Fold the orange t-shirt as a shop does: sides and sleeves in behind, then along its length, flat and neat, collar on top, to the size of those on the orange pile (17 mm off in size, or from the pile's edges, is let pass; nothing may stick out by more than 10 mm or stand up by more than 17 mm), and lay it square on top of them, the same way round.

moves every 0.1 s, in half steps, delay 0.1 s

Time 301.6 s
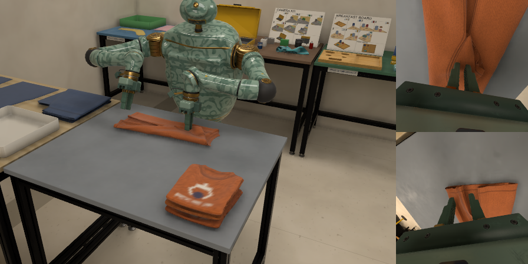C527 R425659607483590461538543582030e379620674 L496670584494599487542514590011e569621574

L506500513
L508500512
L507500510
L504500509
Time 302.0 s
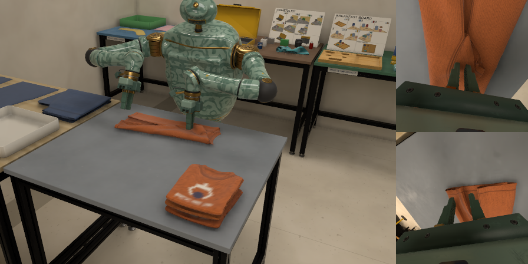C527 R425659607483590461538543582030e379620674 L497670586494599487542514590011e570621574

hold
hold
hold
L499498498
L498498494
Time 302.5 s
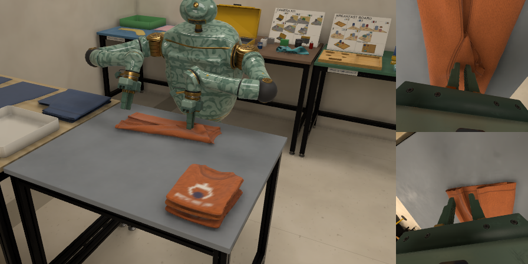C527 R425659607483590461538543582030e379620674 L497670587494599488542514590011e570621574

L497498492
L496500493
L495500492
L495498489
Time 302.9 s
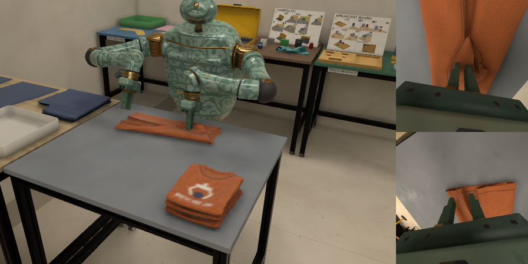C527 R425659607483590461538543582030e379620674 L496670585494599488542514590011e570621574

L495498489
L495498489
L495500489
L495500489
